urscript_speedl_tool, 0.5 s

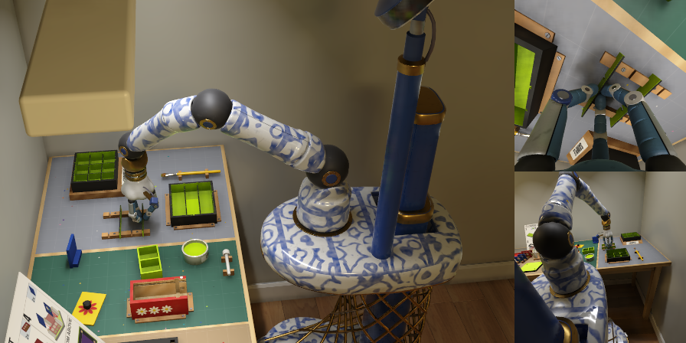R -324 1301 1509, 0 100 1, -99 0 -13, 6, tips 0 -12 147, 7 5 148, -10 6 147. Base. Camera 1331, 1 60 80, 100 -1 0

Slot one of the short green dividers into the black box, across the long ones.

speedl(in_tool([-0.001, -0.004, -0.066, 0.00, 0.00, -0.04]), a=5)
rq_move(221)
set_thumb([0.000, 0.046, -0.024])
set_index([-0.045, -0.028, -0.043])
set_middle([0.054, -0.030, -0.040])
set_base([0.000, 0.000, 0.000])
